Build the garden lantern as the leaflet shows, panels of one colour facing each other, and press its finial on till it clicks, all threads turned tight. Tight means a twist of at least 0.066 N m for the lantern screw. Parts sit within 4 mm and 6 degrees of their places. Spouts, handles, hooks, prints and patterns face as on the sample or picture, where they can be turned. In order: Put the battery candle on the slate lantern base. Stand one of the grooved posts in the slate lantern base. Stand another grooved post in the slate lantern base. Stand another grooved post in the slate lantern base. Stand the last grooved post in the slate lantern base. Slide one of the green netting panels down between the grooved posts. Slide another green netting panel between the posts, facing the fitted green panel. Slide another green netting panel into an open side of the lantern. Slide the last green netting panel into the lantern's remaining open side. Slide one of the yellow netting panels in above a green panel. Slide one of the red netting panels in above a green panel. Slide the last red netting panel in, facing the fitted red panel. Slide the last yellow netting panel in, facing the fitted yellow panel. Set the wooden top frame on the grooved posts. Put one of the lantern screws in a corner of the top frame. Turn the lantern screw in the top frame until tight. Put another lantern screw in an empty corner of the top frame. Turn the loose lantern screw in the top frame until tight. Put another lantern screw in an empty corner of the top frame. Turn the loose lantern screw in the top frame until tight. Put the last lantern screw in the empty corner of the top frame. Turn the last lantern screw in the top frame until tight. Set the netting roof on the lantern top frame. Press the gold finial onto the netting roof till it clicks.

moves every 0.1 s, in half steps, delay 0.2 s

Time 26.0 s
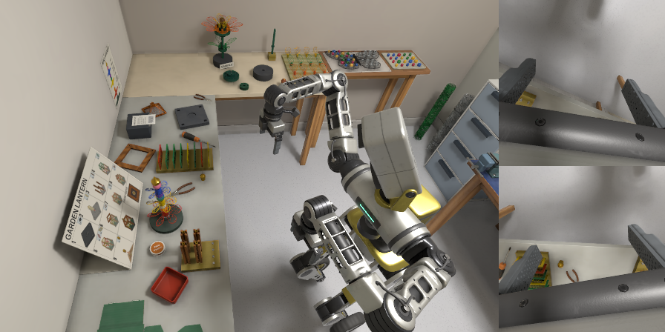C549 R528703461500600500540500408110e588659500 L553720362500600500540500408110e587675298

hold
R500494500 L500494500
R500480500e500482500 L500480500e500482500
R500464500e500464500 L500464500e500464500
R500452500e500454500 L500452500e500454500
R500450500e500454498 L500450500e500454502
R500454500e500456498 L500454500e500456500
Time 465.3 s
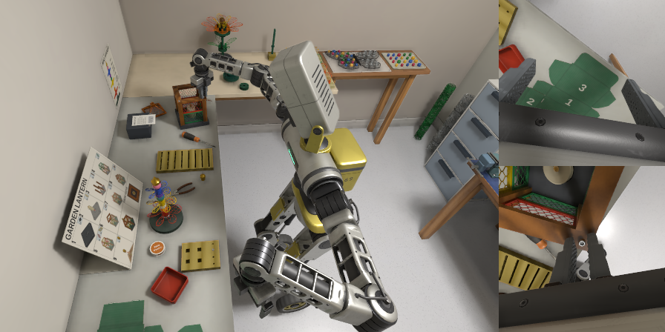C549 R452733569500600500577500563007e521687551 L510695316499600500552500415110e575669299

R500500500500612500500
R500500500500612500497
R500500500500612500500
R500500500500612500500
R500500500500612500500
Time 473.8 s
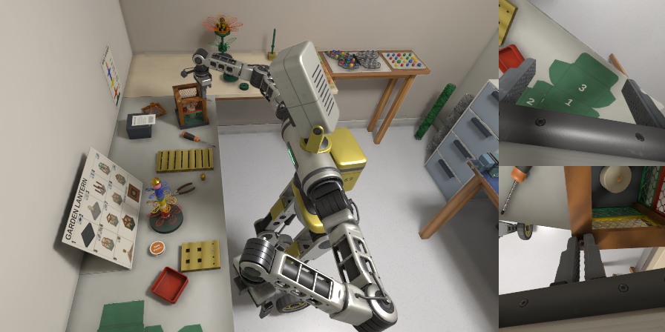C549 R452733569500600500474500597007e521689550 L510695316499600500552500415110e575669299

hold
hold
R500500500500452500508
R500500500500406500500
R500500500500390500500
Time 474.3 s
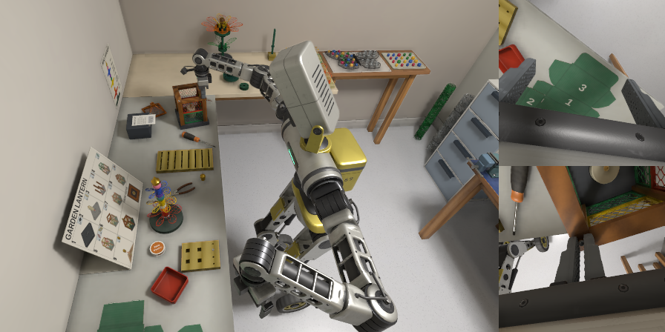C549 R452733569500600500465500594015e521689550 L510695316499600500552500415110e575669299

R500500500500390500500
R500500500500388500500
R500500500500388500500
R500500500500388500500
R500500500500388500500
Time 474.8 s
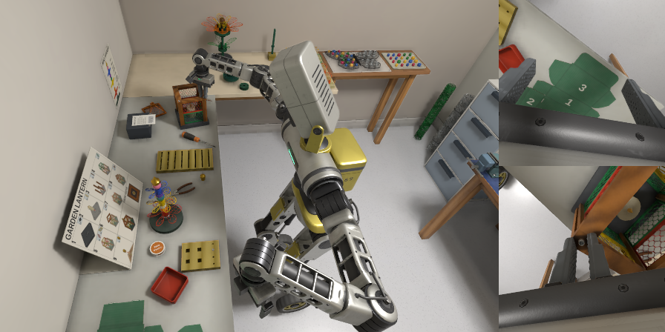C549 R452733569500600500402500518015e521689550 L510695316500600500552500415110e575669299

R500500500500388500500
R500500500500390500500
R500500500500390500500
R500498500500388500500
R500498500500388500500
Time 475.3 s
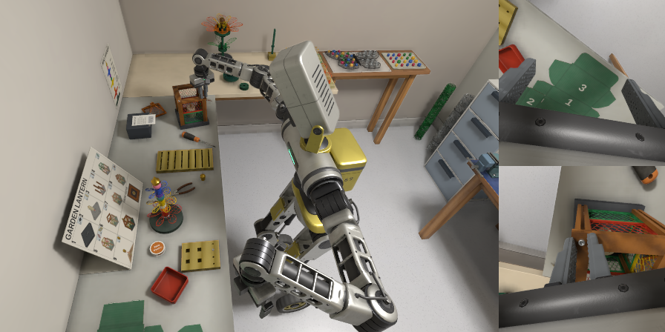C549 R452733569500600500443500418015e521689550 L510695316499600500552500415110e575669299

R500500500500388500500
R500500500500388500500e505490503
R500500500500388500500
R500500500500390500500
R500502500500390500500
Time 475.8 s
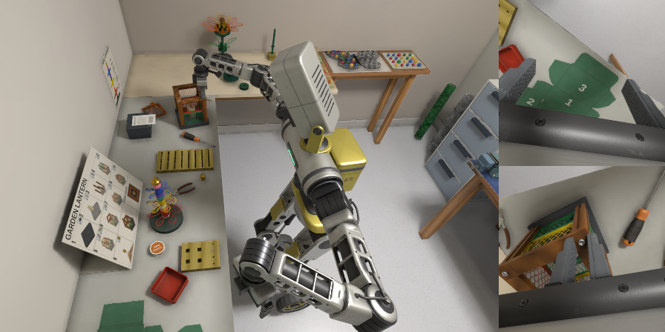C549 R452733569500600500532500405015e521687551 L510695316500600500552500415110e575669299

R500500500500388500500
R500498500500388500500
R500500500500388500500
R500500500500388500500
R500500500500388500500
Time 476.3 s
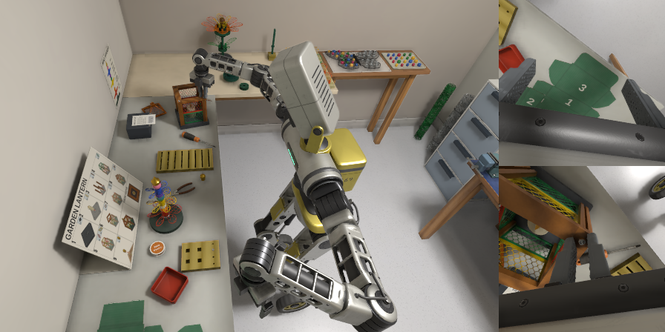C549 R452733569500600500598500480015e521687551 L510695316499600500552500415110e575669299

R500500500500390500500
R500500500500390502500
R500500500500396502500
R500500502500434500500
R500500500500476500500
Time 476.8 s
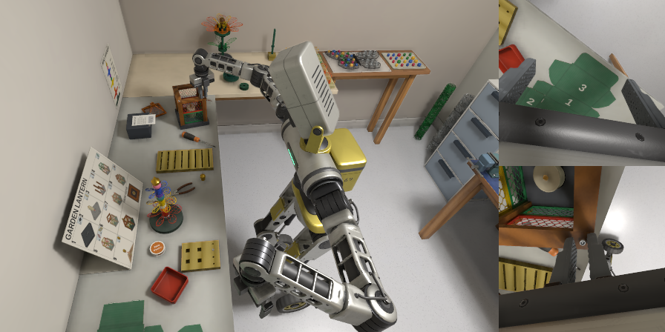C549 R452733569499600500569500573015e521687551 L510695316499600500552500415110e575669299

hold
hold
R500500500500546500492
R500500500500592500500
R500500500500610500500
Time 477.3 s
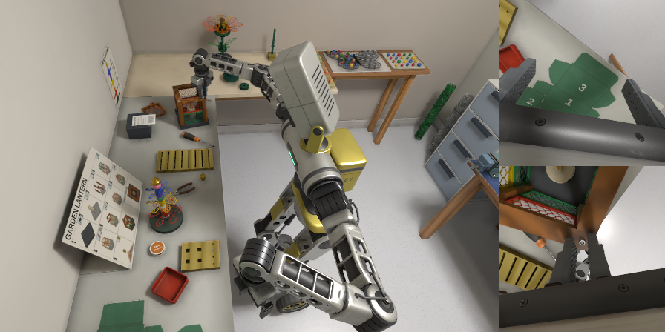C549 R452733569499600500570500571007e521687551 L510695316499600500552500415110e575669299

R500500500500612500500
R500500500500612500497
R500500500500612500506
R500500500498612500500
R500500500498612500500
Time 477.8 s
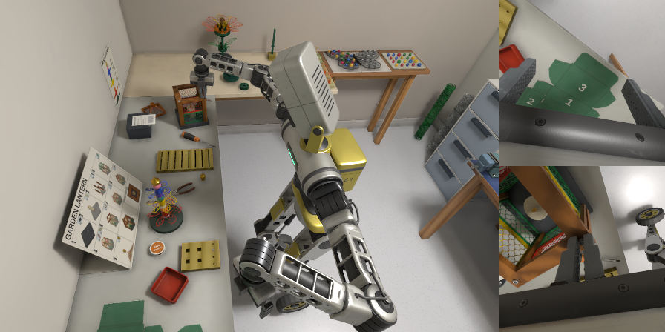C549 R452733569499600500594501466007e521688551 L510695316499600500552500415110e575669299

R500500500500612500500e496496501
R500500500500612498500
R500500500500610500500
R500500500500610500500
R500500500500612500500
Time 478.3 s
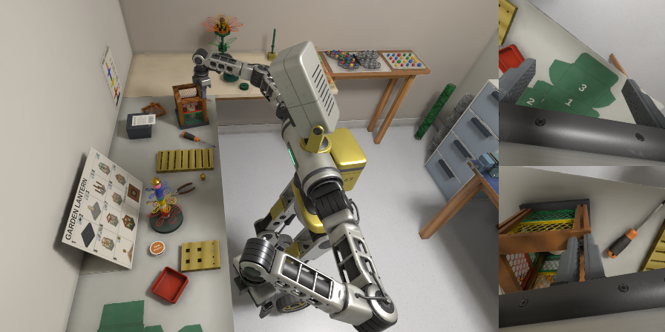C549 R452733569500600500519500402007e521688551 L510695316499600500552500415110e575669299

R500500500500612500500
R500500500500612500500
R500500500500612500500
R500500500500612500500
R498500500500612502500
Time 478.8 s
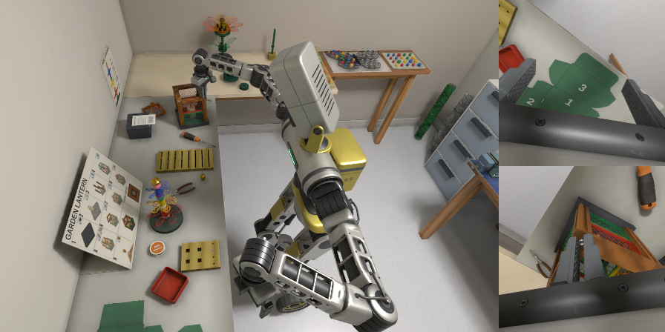C549 R452733569500600500431500427007e521688550 L510695316500600500552500415110e575669299

R498500500500612502500
R500500500500610500500e502494502
R500500500498610500500
R500500500500612500500
R500500500500612500500
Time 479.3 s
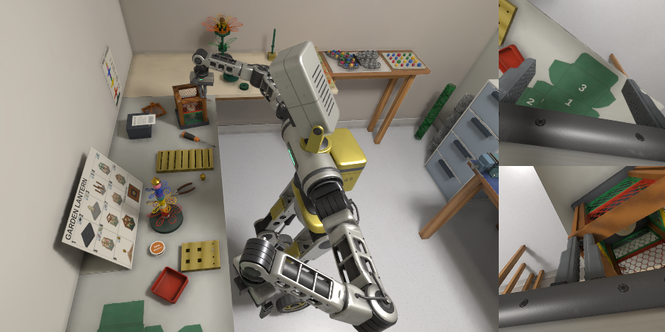C549 R452733569500600500402500522007e521688550 L510695316500600500552500415110e575669299

R500500500500612500500
R500500500500612502500
R500500500500604500500
R500500500500566500500
hold
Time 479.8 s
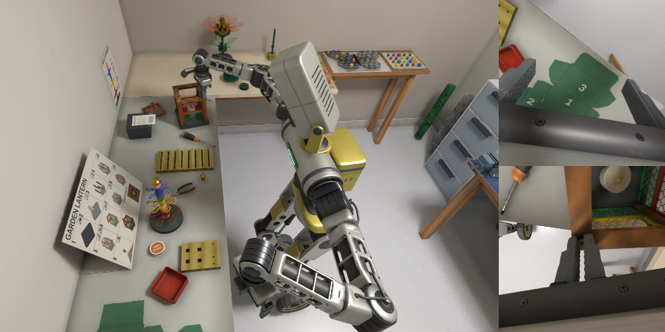C549 R452733569500600500468500595007e521688550 L510695316499600500552500415110e575669299

hold
hold
R500500500500500500510
R500500500500500500509
hold
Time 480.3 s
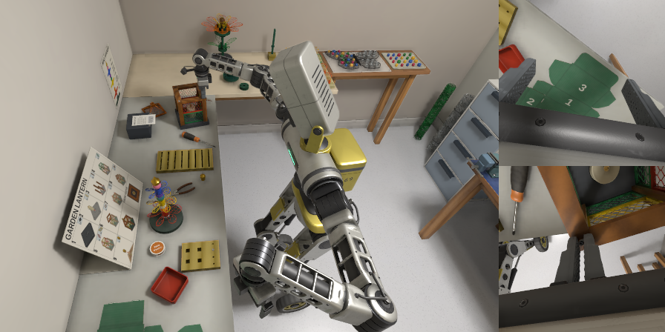C549 R452733569500600500478500598017e521688550 L510695316499600500552500415110e575669299

hold
R500500500500476500500
R500500500500436500500
R500500500500408500500
R500500500500398500500
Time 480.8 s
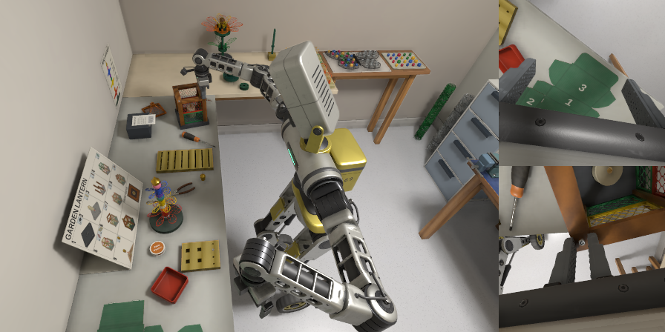C549 R452733569500600500457500590016e521688550 L510695316500600500552500415110e575669299

R500500500500396500500
R500500500500396500500
R498500500500396500500
R498500500500396500500
R500500500500396500500
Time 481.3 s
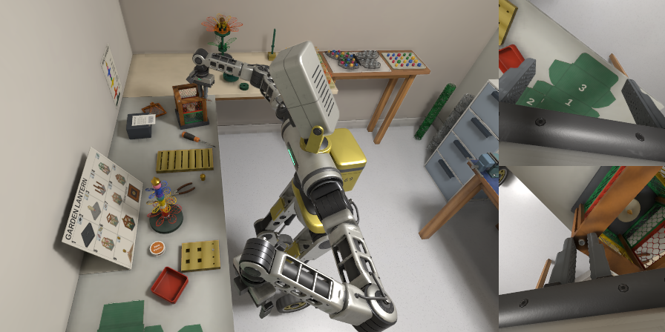C549 R452733569500600500401500517016e521688550 L510695316499600500552500415110e575669299

R500500500500396500500
R500500500500396500500
R500500500500396500500
R500500500500396500500
R500500500500396500500
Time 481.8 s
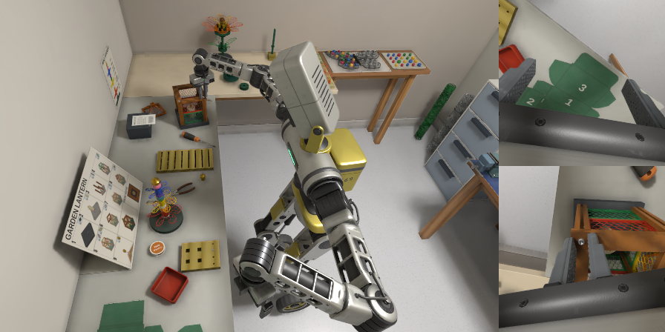C549 R452733569500600500431500428016e520689550 L510695316500600500552500415110e575669299

R500500500500396500500
R500500500500396500500
R500500500500420500500e502492502
R500500498500462500500
hold
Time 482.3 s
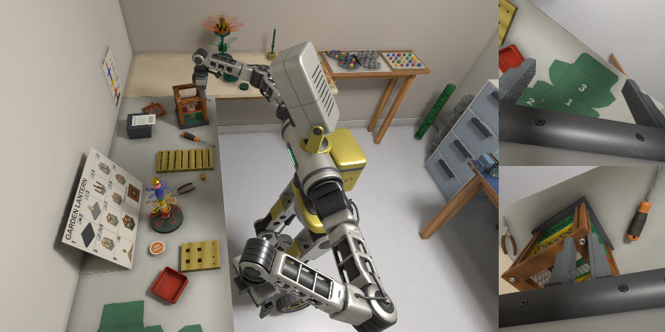C549 R452733569500600500514500401016e520688550 L510695316499600500552500415110e575669299

hold
R500500502500500500500
hold
R500500500
R500500500500500500491
hold
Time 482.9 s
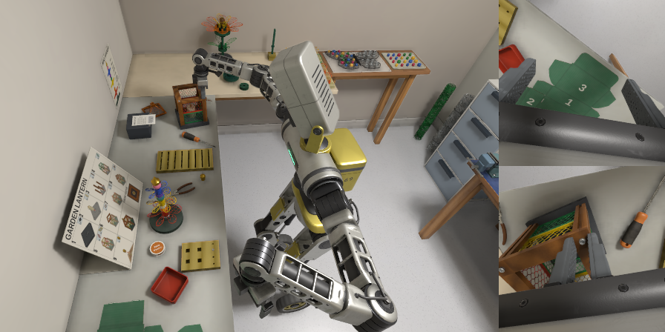C549 R451733569500600500518500402016e521688550 L510695316500600500552500415110e575669299

R500500500
hold
R500500500500524500497
R500500500500564500506
R500500500500592500500
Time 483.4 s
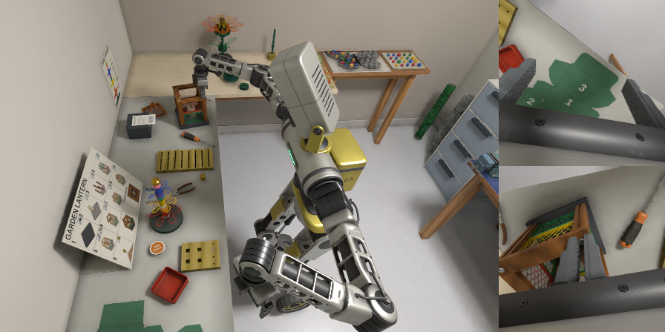C549 R451733569500600500511500401007e521688550 L510695316500600500552500415110e575669299

R500500500500602500500
R500500500500604500500
R500500498500602500500
R500500498500602500500
R500500498500604500500
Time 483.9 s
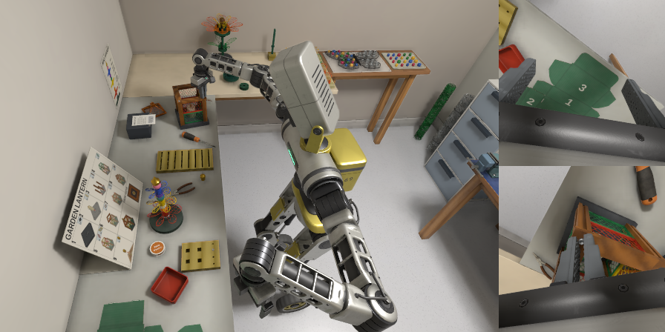C549 R452733569500600500428500430007e521688550 L510695316499600500552500415110e575669299

R500500498500604500500
R500500500500604500500
R498500500500604502500
R498500500500604502500
R498500500498602500500
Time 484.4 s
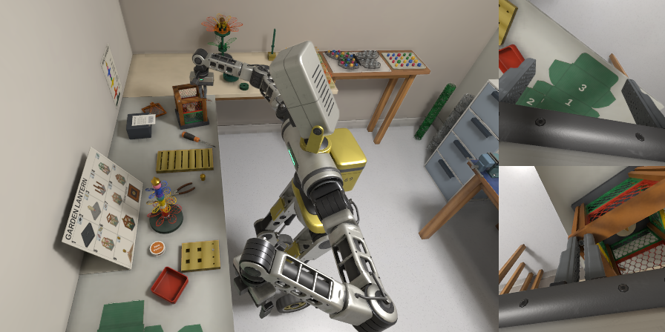C549 R452733569500600501404500529007e521688550 L510695316499600500552500415110e575669299

R498500500498602500500
R498500500500580500500
R498500498500540502500
hold
hold
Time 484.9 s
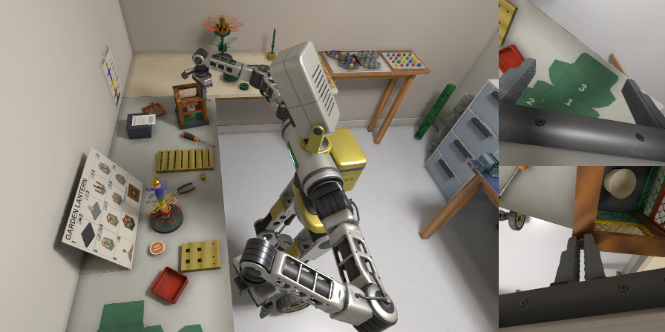C549 R452733569500600500442500581007e520689550 L510695316499600500552500415110e575669299

R498500498500500500510
R498500498500500500508
hold
hold
R500500502500492500500
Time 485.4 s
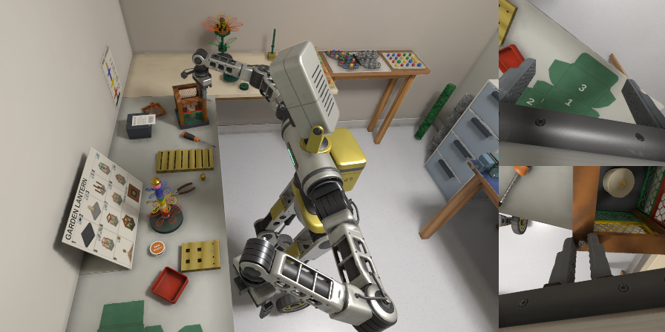C549 R451733569500600500442500581015e520689550 L510695315500600500552500415110e575669299

R500500500500458500500
R500500500500424500500
R500500500500408500500
R500500500500404500500e502492502
R500500498500404500500
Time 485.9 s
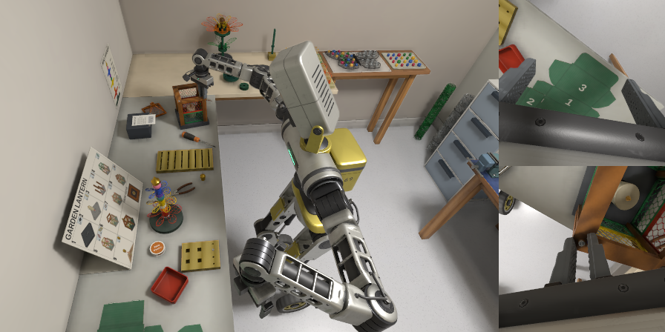C549 R451733569500600500407500538015e520689550 L510695316499600500552500415110e575669299

R500500500500410500500
R500500500500444500500
R500500500500480500500
R500500500
hold
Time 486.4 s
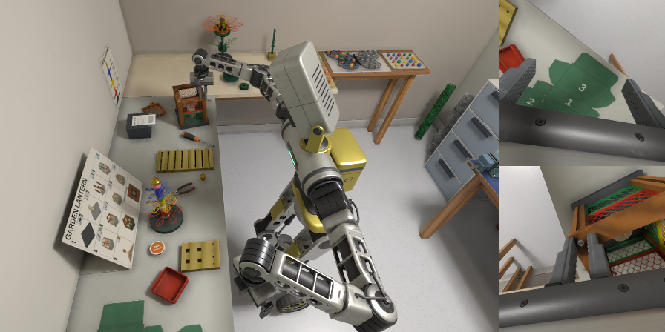C549 R451733569500600500401500487015e520688550 L510695316500600500552500415110e575669299

R500500500500500500492
hold
R498500500500506502500
R498500500500540502500
R498500500500576500497
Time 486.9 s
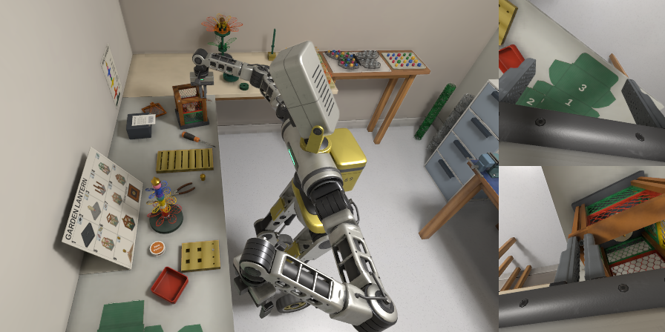C549 R452733569500600500400500492008e521688550 L510695316499600500552500415110e575669299

R498500500500594500505
R498500498500598500500
R498500498500598500500
R498500500500590502500
R498500500500556502500
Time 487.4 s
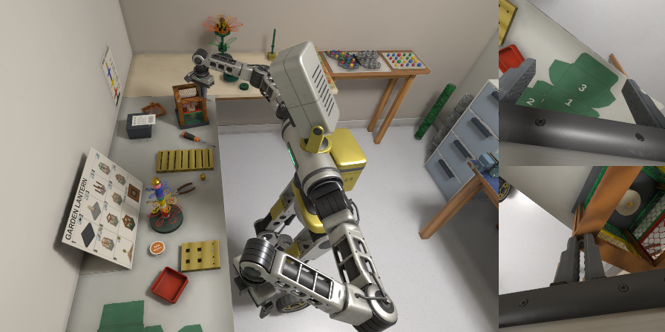C549 R452733569500600500423500564007e520689550 L510695316499600500552500415110e575669299

hold
R500500500500504500500
hold
hold
R500500500500500500510
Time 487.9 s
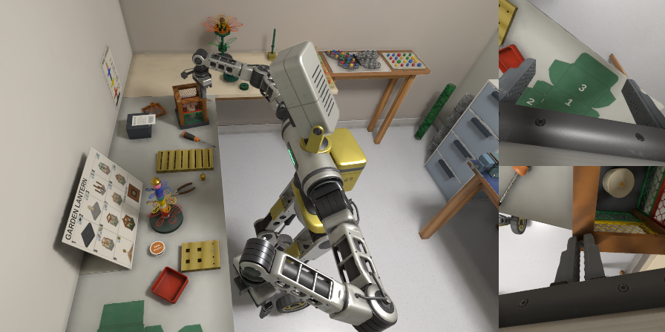C549 R451733569500600500442500581007e521689550 L510695316499600500552500415110e575669299

R500500500500500500509
hold
hold
R500500500500494500500
R500500500500468500500
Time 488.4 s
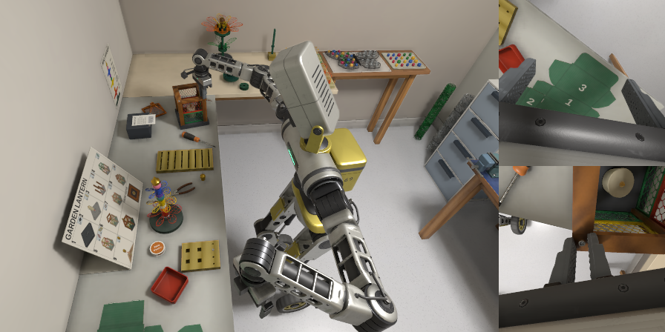C549 R451733569500600500442500581016e521689550 L510695316499600500552500415110e575669299

R500500500500440500500
R500500500500428500500
R500500502500426500500
R500500502500426500500
R500500500500430500500
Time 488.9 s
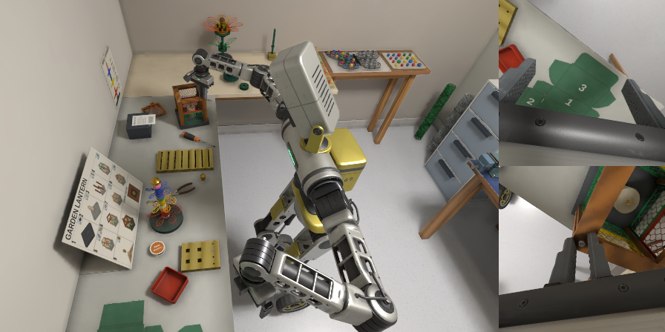C549 R451733569500600500407500536016e521689550 L510695316500600500552500415110e575669299

R500500500500456500500
R500500500500484500500
hold
hold
R500500500500500500484
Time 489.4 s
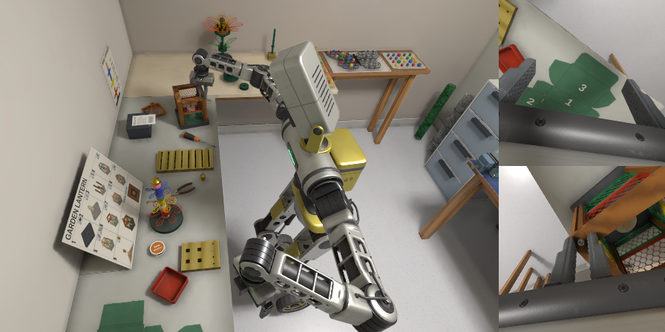C549 R451733569500600500401500510016e521689550 L510695316499600500552500415110e575669299

hold
R500500500
hold
R500500500500526500500
R500500500500568500500
R498500500500598500500
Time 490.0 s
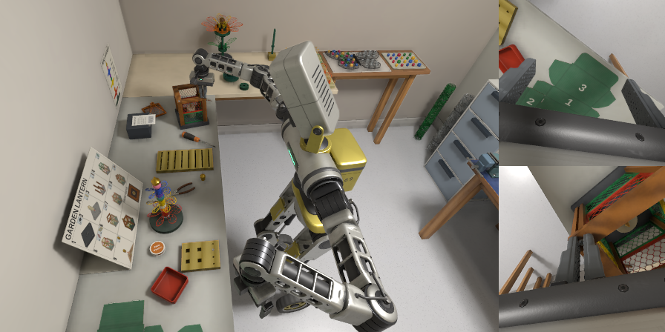C549 R452733569500600500401500512007e521689550 L510695316499600500552500415110e575669299

R498500500500608500500
R498500500500610500500e504492501
R498500500500610500500
R498500500500586500500
R500500500500542502500
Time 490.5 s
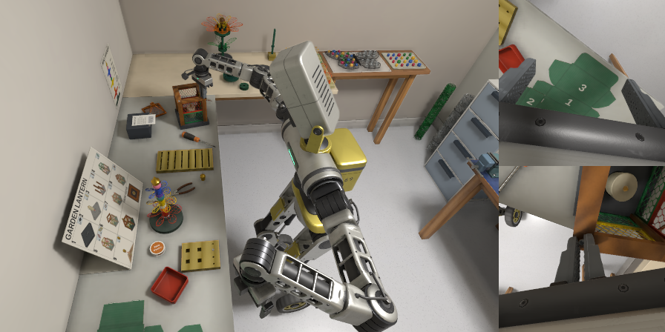C549 R452733569500600500449500586007e520688550 L510695315499600500552500415110e575669299

hold
R500500500500502500500
hold
hold
R500500500500500500512
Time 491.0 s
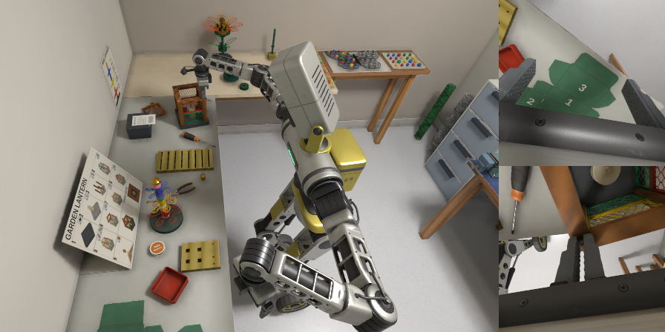C549 R452733569500600500476500597007e521688551 L510695316499600500552500415110e575669299

hold
hold
hold
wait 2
R497478497
R491456488500496500500
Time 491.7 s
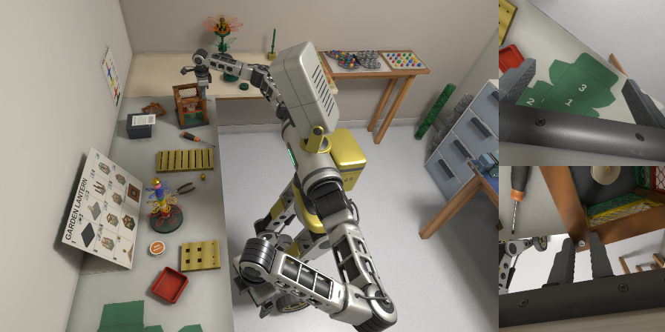C549 R452733569500600500476500597019e521688551 L510695316499600500552500415110e575669299

R474444465500490500500
R457444440500484500500
R447450422500480500500
R443458414500478500500
R443466411500476498500e437492457
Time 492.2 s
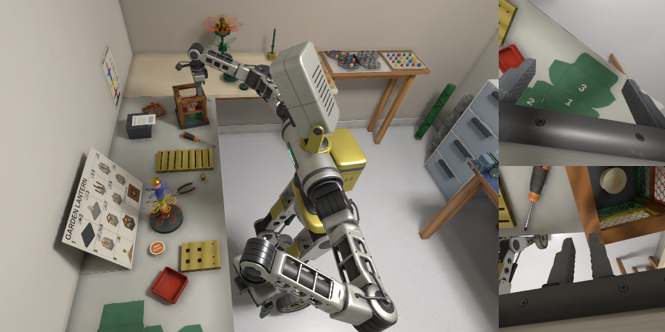C549 R445721560499600500468500595019e510690545 L510695316500600500552500415110e575669299

R446470408500474500500e444480462
R449472405500474500500e452476462
R451476404500474500500e451474458
R453476402500472500500e454478453
R456478399500472500500e456478451
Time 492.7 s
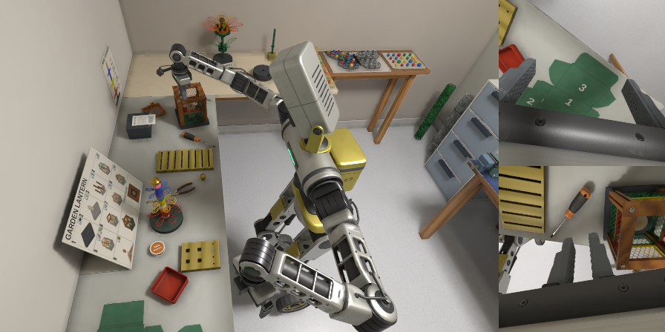C549 R429711532500600500444500583019e495685534 L510695316499600500552500415110e575669299

R462480398498472500500
R466480395498470500500
R473482393500470500500e464482443
R479482392500470500500e469476446
R484482393500468500500
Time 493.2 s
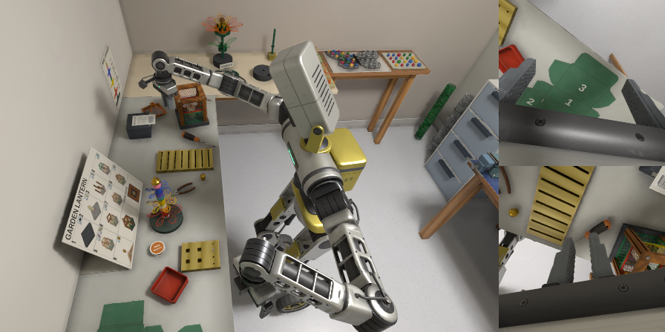C549 R419705504500600500424500565019e484680519 L510695316500600500552500415110e575669299

R488482392498468500500e474480442
R495484390498468500500e482472449
R502484391500468500500e487464452
R510486391500468500500e489468451
R516486390498468500500e493468452
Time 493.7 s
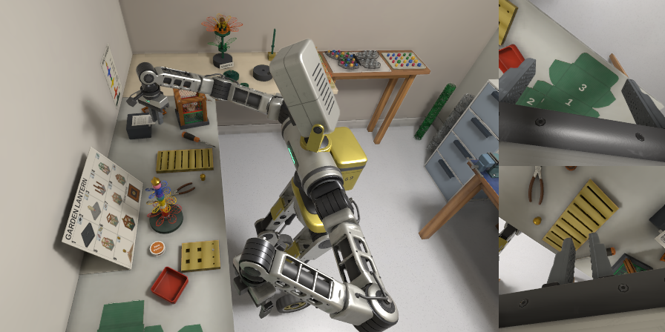C549 R417701474500600500408500539019e477672504 L510695316500600500552500415110e575668299

R522492392500468500500e492480448
R527490393500466500500e494486446
R534496396498466500500e497484451
R540502398498468500500e498488457
R549506401500470500500
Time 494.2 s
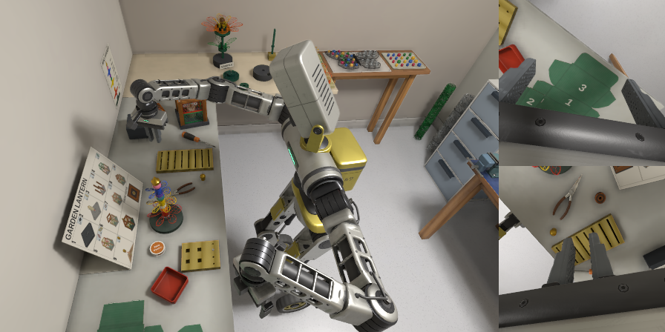C549 R423698448500600500401500512019e476666490 L510695315500600500552500415110e575669299

R553508402500470500500
R557514407500470500500
R559518408500470500500
R562526414500472498500
R565532417498474498500e502510463
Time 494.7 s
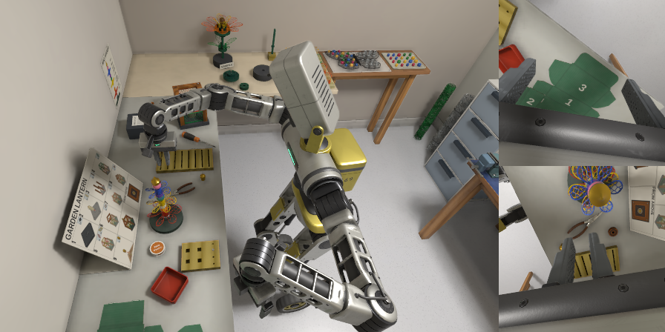C549 R437701421500600501401500483019e475667477 L510695315500600500552500415110e575669299

R566540421498474500500
R567548427500476500500
R566556431500478500500
R565560436500478500500
R563568443500480500500
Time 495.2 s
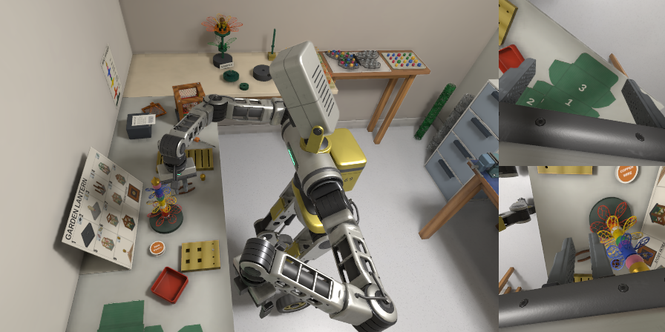C549 R457713398500600500409500458019e476673466 L510695315500600500552500415110e575669299

R560578447500482498500
R551586455498486498500
R546592461498488500500e509544469
R538598469500488500500
R532602476500490500500
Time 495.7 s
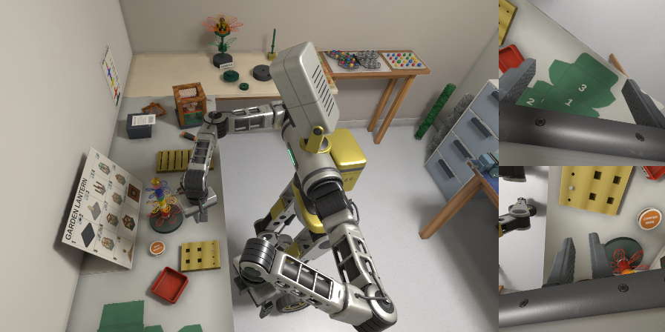C549 R471732385500600500417500445019e478684456 L510695315500600500552500415110e575669299

R521606485
R514600489500498500500
R509582494500498500500
R505560497498498500500
R502532498
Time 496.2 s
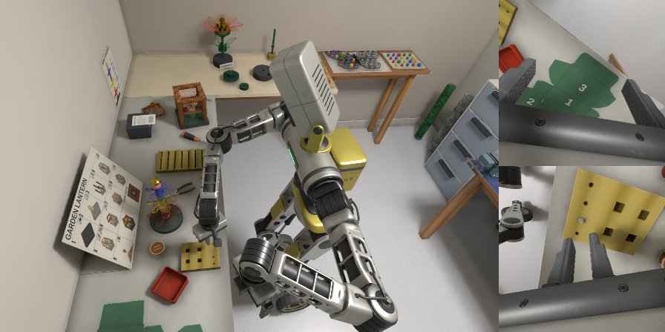C549 R478760380500600501420501440019e482698452 L510695316500600500552500415110e575668299

R500510500
hold
hold
R500508498
R500518498
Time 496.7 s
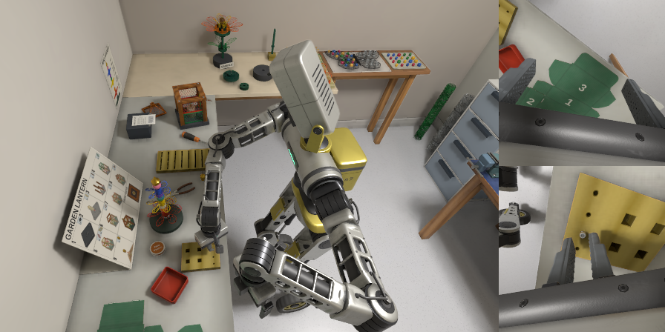C549 R478766380500600500421500439019e483701452 L510695316499600500552500415110e575668299

R500524498
R500522498
R500514500
R500504500
hold
